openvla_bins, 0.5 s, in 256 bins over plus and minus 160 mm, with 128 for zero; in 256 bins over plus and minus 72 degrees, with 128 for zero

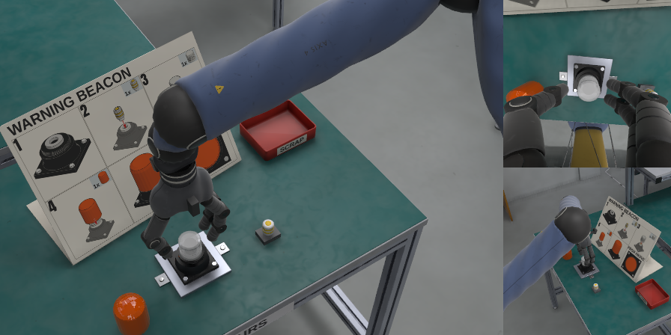R -117 129 1202, 1 66 75, 83 -42 36, 65, tips 0 -45 177, 15 43 178, -15 43 178. Camera 1080, -1 -66 -75

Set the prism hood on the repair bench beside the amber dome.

128 131 131 128 128 128 107 128 130 128 128 125 128 128 125 128
